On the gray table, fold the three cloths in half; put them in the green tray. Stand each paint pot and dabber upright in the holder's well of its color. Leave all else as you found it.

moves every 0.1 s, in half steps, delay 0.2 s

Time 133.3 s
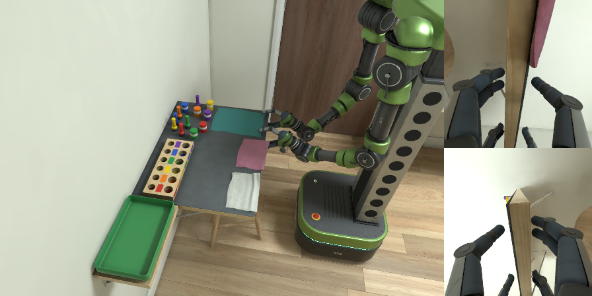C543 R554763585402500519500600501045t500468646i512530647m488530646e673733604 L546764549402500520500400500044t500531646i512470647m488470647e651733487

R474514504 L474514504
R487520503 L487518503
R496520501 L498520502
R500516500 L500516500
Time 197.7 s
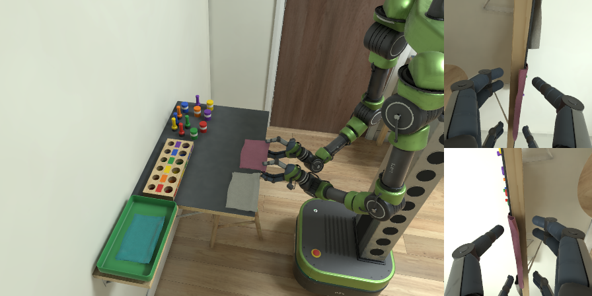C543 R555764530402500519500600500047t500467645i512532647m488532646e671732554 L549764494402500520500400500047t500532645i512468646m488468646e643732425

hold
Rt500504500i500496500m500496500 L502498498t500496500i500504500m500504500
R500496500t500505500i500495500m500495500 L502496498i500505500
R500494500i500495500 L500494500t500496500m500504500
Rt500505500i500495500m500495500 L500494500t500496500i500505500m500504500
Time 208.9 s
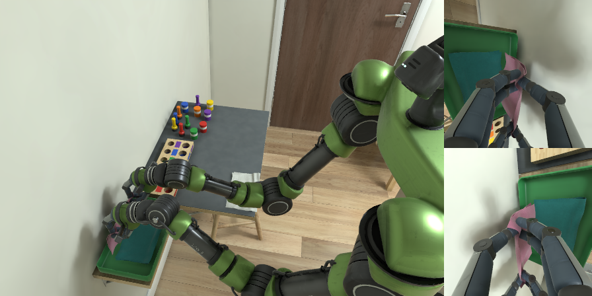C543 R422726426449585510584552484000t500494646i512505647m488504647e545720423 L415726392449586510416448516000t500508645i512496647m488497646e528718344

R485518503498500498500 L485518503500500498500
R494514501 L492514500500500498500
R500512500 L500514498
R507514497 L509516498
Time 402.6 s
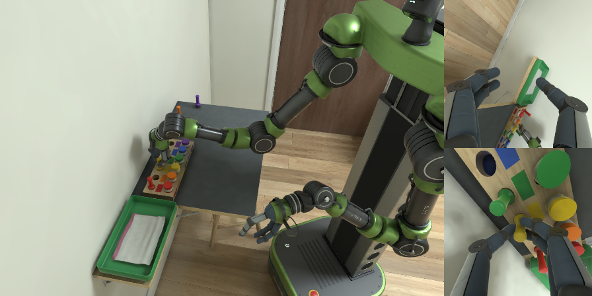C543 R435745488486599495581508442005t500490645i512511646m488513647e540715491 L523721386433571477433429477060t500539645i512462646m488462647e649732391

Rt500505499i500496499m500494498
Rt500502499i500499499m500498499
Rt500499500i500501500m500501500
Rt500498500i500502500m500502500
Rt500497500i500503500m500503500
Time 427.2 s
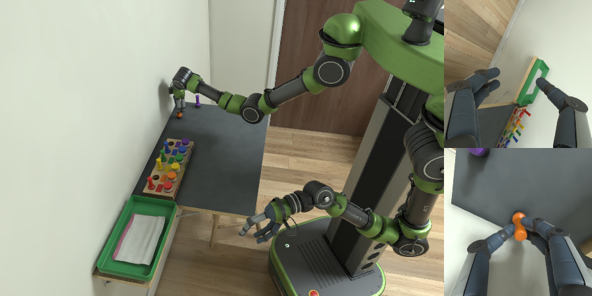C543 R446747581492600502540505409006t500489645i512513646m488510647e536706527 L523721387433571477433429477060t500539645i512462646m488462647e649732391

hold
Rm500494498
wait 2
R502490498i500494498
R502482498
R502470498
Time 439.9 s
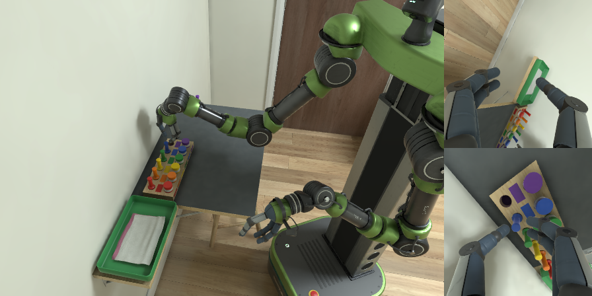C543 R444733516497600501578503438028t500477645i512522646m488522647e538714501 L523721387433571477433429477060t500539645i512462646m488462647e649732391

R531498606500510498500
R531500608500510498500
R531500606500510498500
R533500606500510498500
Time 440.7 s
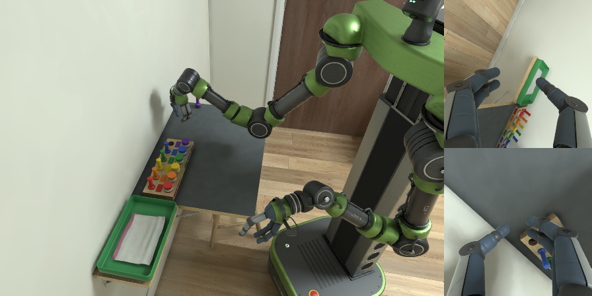C543 R454734551498600501570502429028t500477645i512522646m488522647e542715515 L523721387433571477433429477060t500539645i512462646m488462647e649732391

R532500604500512498500
R530500601500512498500
R529500597500512500500
R528498593500512500500
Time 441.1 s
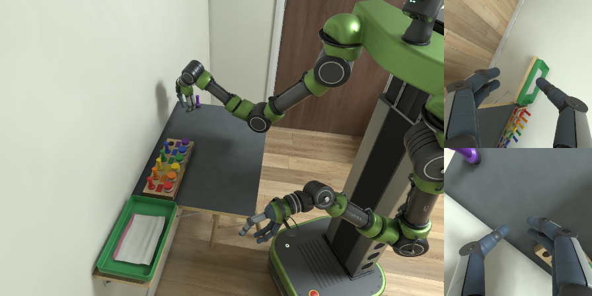C543 R459734569499600500565501424028t500477645i512522646m488522647e543714523 L523721387433571477433429477060t500539645i512462646m488462647e649732391

R526498584500510500500
R523500577500508500500
R521504570500508500500
R520506566
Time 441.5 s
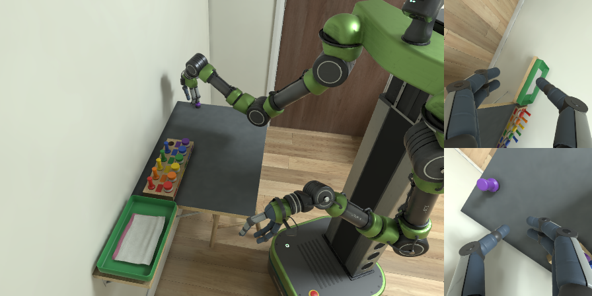C543 R464734586500600500559500419028t500477645i512522646m488522647e543710531 L523721387433571477433429477060t500539645i512462646m488462647e649732391

R520508558502506500500
R517508551502504500500
R514506544502504500500
R512506538500504500500
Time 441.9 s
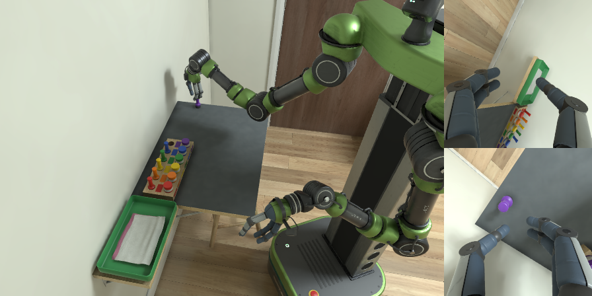C543 R466736595500600500557500418028t500477645i512522646m488522647e543709535 L523721387433571477433429477060t500539645i512462646m488462647e649732391

R511506531
R511504525
R507502516
hold
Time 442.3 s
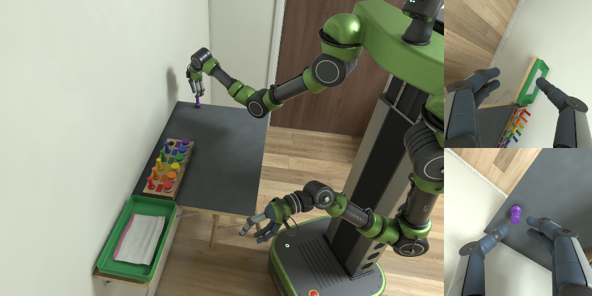C543 R468737603500600500555500416028t500477645i512522646m488522647e544707539 L523721387433571477433429477060t500539645i512462646m488462647e649732391

hold
hold
R502500498
R502504498
R504512499
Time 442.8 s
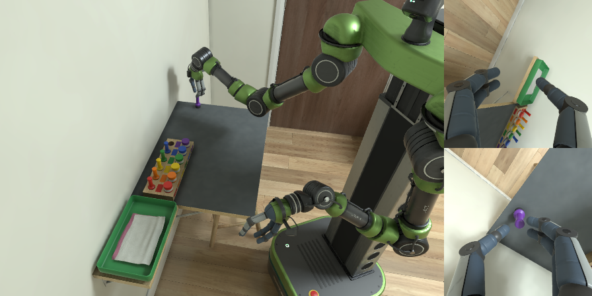C543 R469738604500600500555500416028t500477645i512522646m488522647e544707539 L523721387433571477433429477060t500539645i512462646m488462647e649732391

R504516499
R504520501
R502522500
R502524500
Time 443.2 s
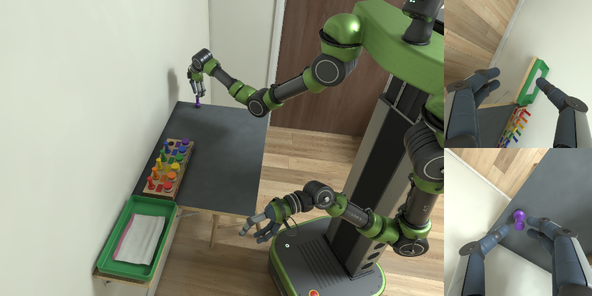C543 R469740605500600500555500416028t500477645i512522646m488522647e544707539 L523721387433571477433429477060t500539645i512462646m488462647e649732391

R502522498
R502520498
R502516498
R502512498
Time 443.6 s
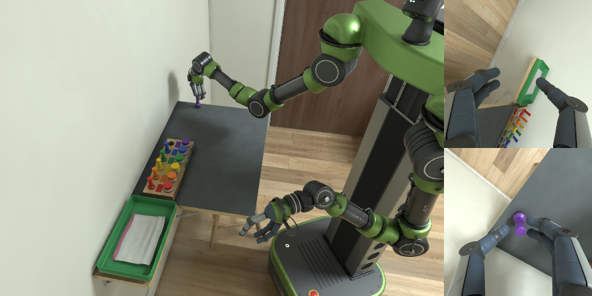C543 R469744605500600500555500416028t500477645i512522646m488522647e545708538 L523721387433571477433429477060t500539645i512462646m488462647e649732391

R502508498
hold
hold
hold
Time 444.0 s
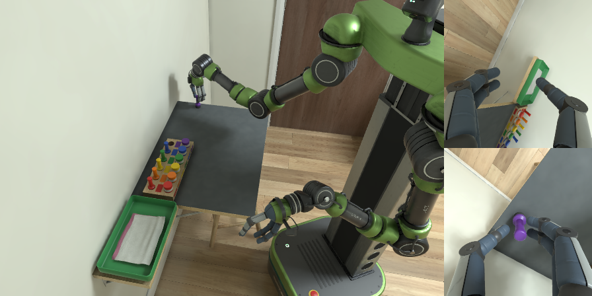C543 R469746605500600500555500416028t500477645i512522646m488522647e545709538 L523721387433571477433429477060t500539645i512462646m488462647e649732391

Rt500504500i500497500m500496500
Rt500505500i500496500m500495500
Rm500495500
Rt500505500i500496500m500495500
Rt500505500i500496500m500495500
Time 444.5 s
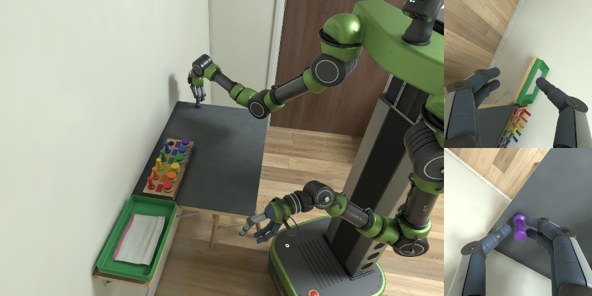C543 R469747605500600500555500416021t500481645i512519646m488519647e545709538 L523721387433571477433429477060t500539645i512462646m488462647e649732391

Rt500505500i500496500m500495500
Rt500505500i500496500m500495500
Rt500505500i500496500m500495500
Rt500500499i500496501m500499500
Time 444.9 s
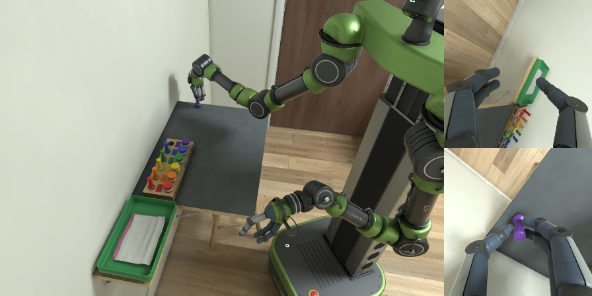C543 R469747605500600500555500416011t500486646i512515646m488514647e545709538 L523721387433571477433429477060t500539645i512462646m488462647e649732391

Rt500499499i500496500
Rt500499500i500495500
Ri500494500
R502498498
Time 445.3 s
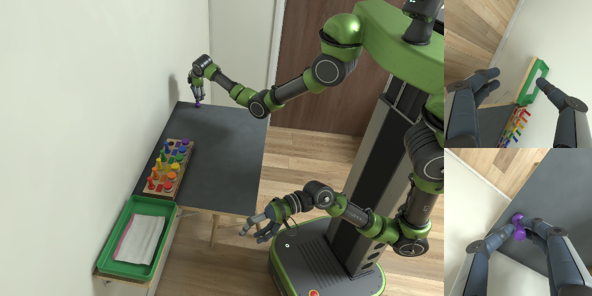C543 R469747605500600500555500416009t500486645i512511647m488513647e545709538 L523721387433571477433429477060t500539645i512462646m488462647e649732391

Rt500502499i500499499m500498499
Rt500505498i500498498m500495498
Rt500508497i500496498m500493498
Rt500506497i500496498m500495498
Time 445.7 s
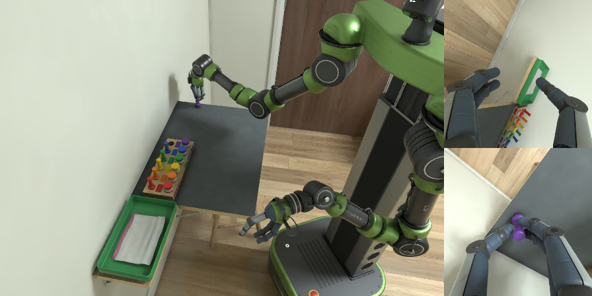C543 R469747605500600500555500416007t500486646i512509647m488512647e545709538 L523721387433571477433429477060t500539645i512462646m488462647e649732391

Rt500505498
hold
hold
hold
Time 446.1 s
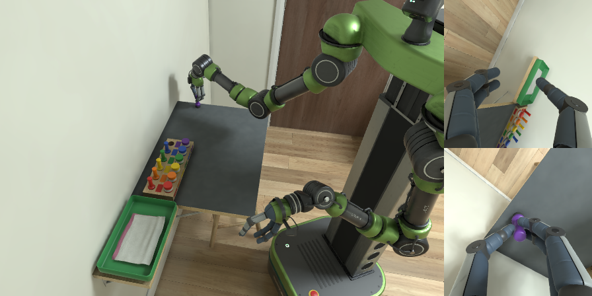C543 R469747605500600500555500416006t500487645i512508646m488512647e545709538 L523721387433571477433429477060t500539645i512462646m488462647e649732391

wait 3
R502490498
R502480498
R500466498
R501456496
R496452483500496500500
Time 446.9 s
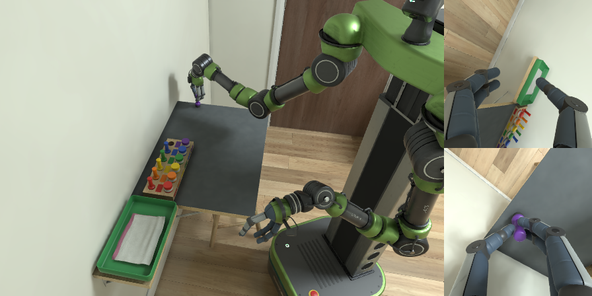C543 R469745605500600500555500416006t500487645i512508646m488512647e545708538 L523721387433571477433429477060t500539645i512462646m488462647e649732391

R492454465500492500500
R484458443500488500500
R480464428498488500500
R474470416498488500500
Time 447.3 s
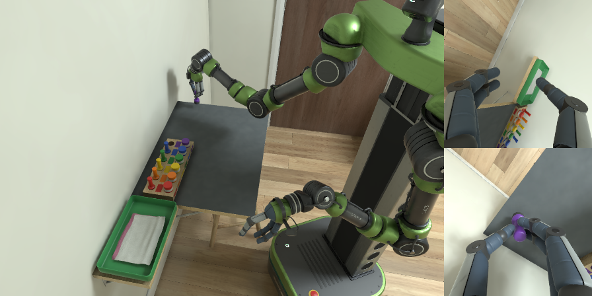C543 R468738601500600500557500418006t500487645i512508646m488512647e544708538 L523721387433571477433429477060t500539645i512462646m488462647e649732391

R471476409498488500500
R470484405498488500500
R469492403498486500500
R469496401498484500500
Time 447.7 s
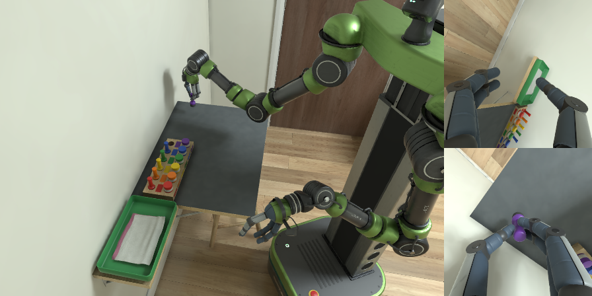C543 R463734588500600499562500422006t500487645i512508646m488512647e543709533 L523721387433571477433429477060t500539645i512462646m488462647e649732391

R467496400498484500500
R467496402498484500500
R467498402498486500500
R469498403498486500500
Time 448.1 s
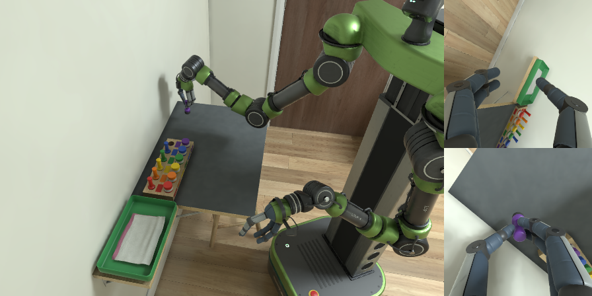C543 R457733570500600499570499428006t500487645i512508646m488512647e541711525 L523721387433571477433429477060t500539645i512462646m488462647e649732391

R469498403498486500500
R468498405498486502500
R470498407496486501500
R473498412498486500500
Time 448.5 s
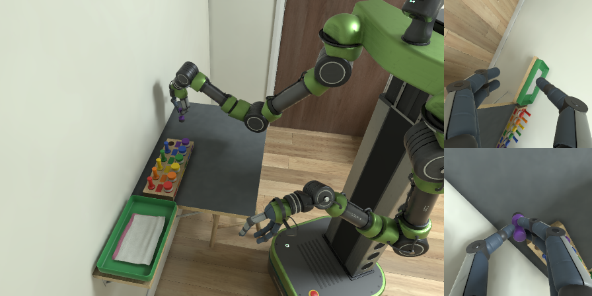C543 R452733556501600498574498433006t500487645i512508646m488512647e539712520 L523721387433571477433429477060t500539645i512462646m488462647e649732391

R476498417498486500500
R479498421498488500500
R482498426498490500500
R485500433498492500500
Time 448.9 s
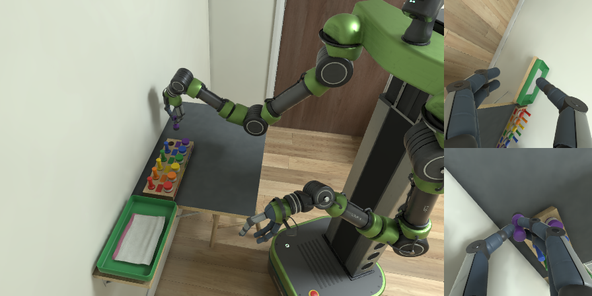C543 R446733541501600497580497440006t500487645i512508646m488512647e537711513 L523721387433571477433429477060t500539645i512462646m488462647e649732391

R485502439498492502500
R488504446498492502500
R488506454500492502500
R493512466500492500500
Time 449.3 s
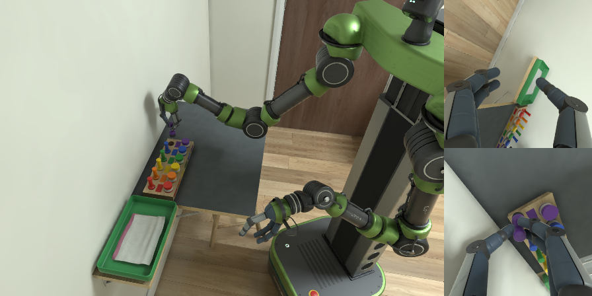C543 R444734531501600496582496443006t500487645i512508646m488512647e536711510 L523721387433571477433429477060t500539645i512462646m488462647e649732391

R496518481
R500522492
R501522496
R502514498
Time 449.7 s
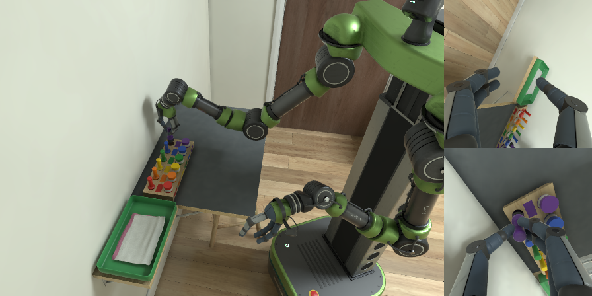C543 R442736526502600496584496447006t500487645i512508646m488512647e536711508 L523721387433571477433429477060t500539645i512462646m488462647e649732391

hold
hold
hold
R502498500
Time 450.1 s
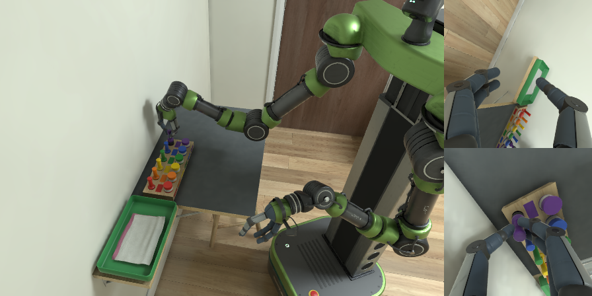C543 R442739526502600496585496447006t500487645i512508646m488512647e537712507 L523721387433571477433429477060t500539645i512462646m488462647e649732391

R502500500
R502502498
R502502498
R502504498
R502504498
R502504498
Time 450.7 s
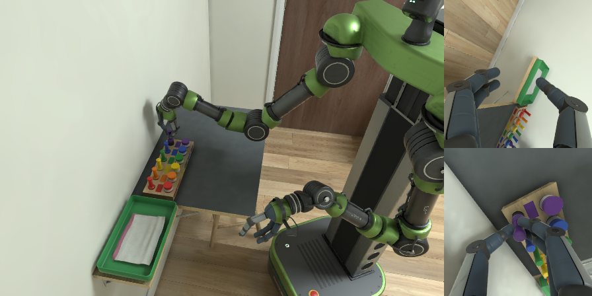C543 R442739526502600496585496447006t500487645i512508646m488512647e537712507 L523721387433571477433429477060t500539645i512462646m488462647e649732391

R502504500
R502506500
R502508500
R502510498
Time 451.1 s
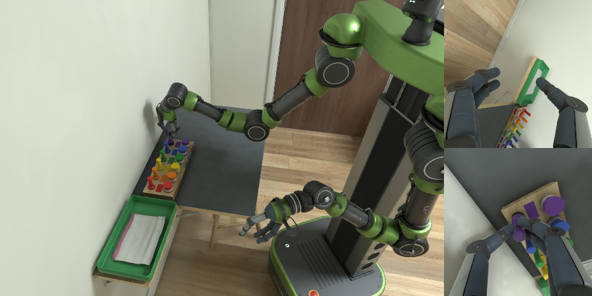C543 R442741526502600496585496447006t500487645i512508646m488512647e537713507 L523721387433571477433429477060t500539645i512462646m488462647e649732391

R502510498
R502512498
R502512498
R502510498
